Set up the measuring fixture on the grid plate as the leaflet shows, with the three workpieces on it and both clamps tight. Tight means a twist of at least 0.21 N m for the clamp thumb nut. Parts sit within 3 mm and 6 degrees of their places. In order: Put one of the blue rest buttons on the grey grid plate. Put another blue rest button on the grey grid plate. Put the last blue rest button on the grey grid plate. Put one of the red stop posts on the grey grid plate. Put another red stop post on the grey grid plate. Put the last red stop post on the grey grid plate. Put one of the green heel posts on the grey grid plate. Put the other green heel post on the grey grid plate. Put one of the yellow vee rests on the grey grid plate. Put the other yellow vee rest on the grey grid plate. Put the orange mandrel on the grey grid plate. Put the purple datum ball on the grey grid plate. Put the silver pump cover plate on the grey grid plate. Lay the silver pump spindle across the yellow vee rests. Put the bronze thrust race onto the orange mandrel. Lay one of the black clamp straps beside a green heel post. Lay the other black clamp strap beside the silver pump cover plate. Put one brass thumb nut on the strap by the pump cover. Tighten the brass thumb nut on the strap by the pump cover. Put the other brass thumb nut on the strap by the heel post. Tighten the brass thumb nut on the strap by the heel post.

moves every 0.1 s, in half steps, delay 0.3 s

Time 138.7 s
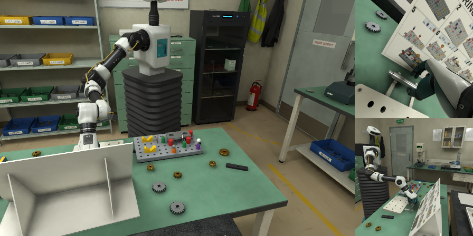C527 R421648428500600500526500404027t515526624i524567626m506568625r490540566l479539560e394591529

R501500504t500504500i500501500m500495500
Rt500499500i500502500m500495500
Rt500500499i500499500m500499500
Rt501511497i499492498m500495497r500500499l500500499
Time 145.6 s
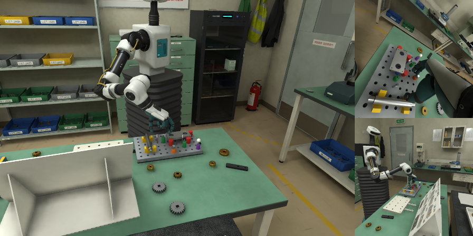C527 R487629475500600500600500496064t515507624i524586625m507586625r490541564l479540559e418606531

R607504498498534502500
R606508498498534502500
R606514498498534500500
R606518498498534500500
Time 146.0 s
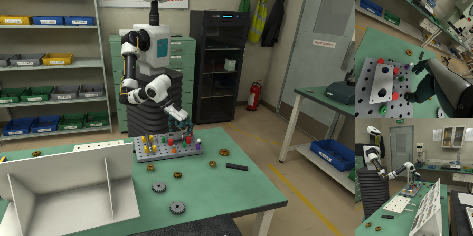C527 R509629473500600501596500472064t515507624i524586625m507586625r490540566l479539559e447613538

R606520498498534502500
R604524497498534502500
R602528497496534499500
R591536498496534499500
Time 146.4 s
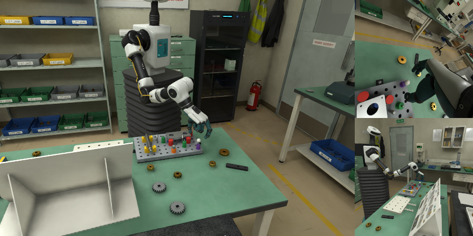C527 R531632472500600501586500450064t515507624i524586625m507586625r490540566l479539559e470609545

R583540498498536500500
R561544499498536502500
R538542500498532500500
R518534501498520500500
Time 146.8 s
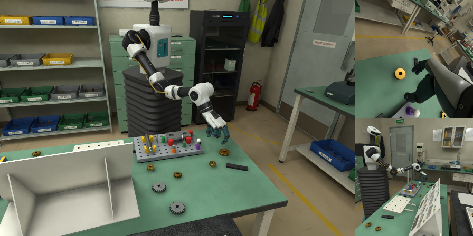C527 R551638471500600501572501430064t515507624i524586625m507586625r490540566l479539559e485600548

R504522501498508500500
R498512502
hold
R498502502
